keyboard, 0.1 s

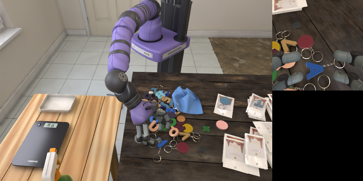R 75 578 391, 60 71 -38, -54 0 -84, 48, tips 18 -32 131, 18 32 130, -18 32 131, -18 -32 130. Camera 1379, -2 67 74, 100 3 0

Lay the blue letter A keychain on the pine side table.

> d6 f11 s2 x3 thumb 0 3 -1 index 0 -2 0 middle 0 -3 -1 ring 0 2 0
